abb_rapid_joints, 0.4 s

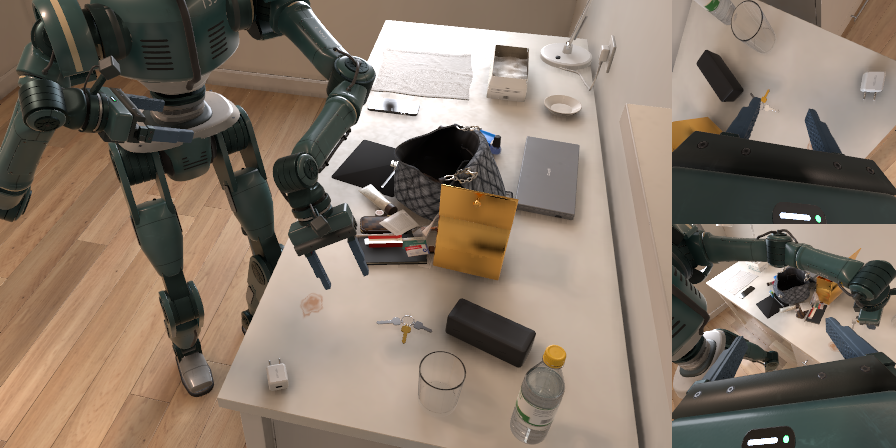R joints 38 38 -7 121 -68 91 -29, 360 -122 411, -6 89 -45, 100 7 0, 110. L joints 74 8 -81 63 -137 81 26, 639 59 177, 47 18 -86, -41 -82 -40, 63. Torso joints 429. Camera 1302 -355 987, -64 39 -66, 52 86 0
T_ROB_R: MoveAbsJ [38.0,38.2,-7.3,120.7,-68.3,91.2,-29.3], vmax, fine, tool0;
T_ROB_R: g_MoveTo 110.0;
T_ROB_L: MoveAbsJ [73.9,8.0,-81.2,62.9,-136.7,80.8,26.1], vmax, fine, tool0;
T_ROB_L: g_MoveTo 63.2;
Set_torso [428.5];

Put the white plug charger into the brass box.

T_ROB_R: MoveAbsJ [37.9,38.2,-7.3,120.8,-68.3,91.2,-29.3], vmax, fine, tool0;
T_ROB_L: MoveAbsJ [68.0,2.1,-78.7,63.4,-143.3,70.1,41.6], vmax, fine, tool0;
